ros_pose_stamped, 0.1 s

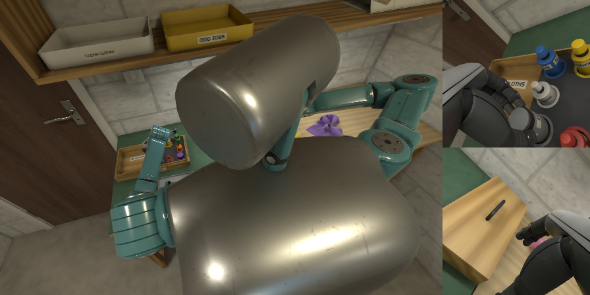R 430 -240 1004, 0 0 -100, 100 0 0, 96, tips 15 -12 123, 21 106 124, 4 106 125. L 562 304 880, 0 -1 -100, -67 -75 0, 31, tips 15 -22 124, 22 -67 125, 4 -69 125. Base. Camera -124 124 1609, 65 -14 -75, -27 -96 -6
right_pose: {position: {x: 0.4296, y: -0.2397, z: 1.0041}, orientation: {x: 0.707, y: 0.707, z: 0.000, w: 0.001}}
right_gripper: {position: 0.0960}
right_thumb: {thumb_x: 0.0150, thumb_y: -0.0120, thumb_z: 0.1231}
right_index: {index_x: 0.0212, index_y: 0.1056, index_z: 0.1242}
right_middle: {middle_x: 0.0040, middle_y: 0.1063, middle_z: 0.1253}
left_pose: {position: {x: 0.5624, y: 0.3038, z: 0.8800}, orientation: {x: 0.934, y: -0.357, z: 0.003, w: 0.002}}
left_gripper: {position: 0.0308}
left_thumb: {thumb_x: 0.0149, thumb_y: -0.0222, thumb_z: 0.1241}
left_index: {index_x: 0.0216, index_y: -0.0673, index_z: 0.1252}
left_middle: {middle_x: 0.0041, middle_y: -0.0687, middle_z: 0.1249}
base: {forward: 0.0000, left: 0.0000, turn_left: 0.000}

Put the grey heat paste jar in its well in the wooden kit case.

right_pose: {position: {x: 0.4295, y: -0.2397, z: 1.0041}, orientation: {x: 0.707, y: 0.707, z: 0.000, w: 0.001}}
left_pose: {position: {x: 0.5624, y: 0.3038, z: 0.8750}, orientation: {x: 0.934, y: -0.357, z: 0.003, w: 0.002}}
left_gripper: {position: 0.0155}
left_thumb: {thumb_x: 0.0159, thumb_y: -0.0328, thumb_z: 0.1214}
left_index: {index_x: 0.0210, index_y: -0.0605, index_z: 0.1234}
left_middle: {middle_x: 0.0044, middle_y: -0.0655, middle_z: 0.1239}
base: {forward: 0.0000, left: -0.0001, turn_left: 0.000}
